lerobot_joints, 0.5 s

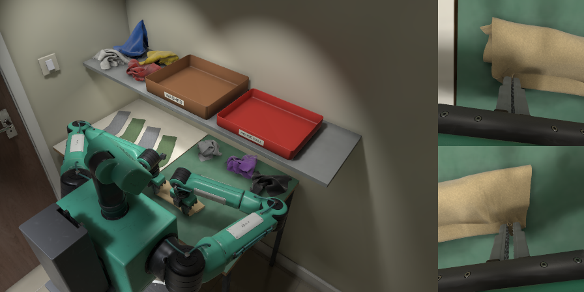R joints 79 13 -90 121 -104 95 -73, 385 37 809, 7 0 -100, -1 -100 0, 8. L joints 75 57 -85 140 -106 91 -98, 386 214 808, 8 0 -100, 0 -100 0, 2. Torso joints 514. Base. Camera -263 -590 1960, 61 44 -66, 60 -80 3
{"right_j1.pos": 78.9, "right_j2.pos": 13.3, "right_j3.pos": -89.6, "right_j4.pos": 120.8, "right_j5.pos": -104.5, "right_j6.pos": 94.9, "right_j7.pos": -72.8, "right_grip.pos": 7, "left_j1.pos": 74.5, "left_j2.pos": 57.4, "left_j3.pos": -84.9, "left_j4.pos": 139.7, "left_j5.pos": -105.9, "left_j6.pos": 90.8, "left_j7.pos": -98.0, "left_grip.pos": 2, "t1.pos": 513.5, "forward.pos": 0.0, "left.pos": 0.0, "turn_left.pos": 0.0}

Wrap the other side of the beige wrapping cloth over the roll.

{"right_j1.pos": 77.8, "right_j2.pos": 13.6, "right_j3.pos": -90.4, "right_j4.pos": 120.7, "right_j5.pos": -105.3, "right_j6.pos": 94.1, "right_j7.pos": -73.0, "right_grip.pos": 7, "left_j1.pos": 73.3, "left_j2.pos": 57.5, "left_j3.pos": -85.6, "left_j4.pos": 139.5, "left_j5.pos": -107.1, "left_j6.pos": 89.9, "left_j7.pos": -98.2, "left_grip.pos": 0, "t1.pos": 513.6, "forward.pos": 0.2, "left.pos": 0.0, "turn_left.pos": 0.0}
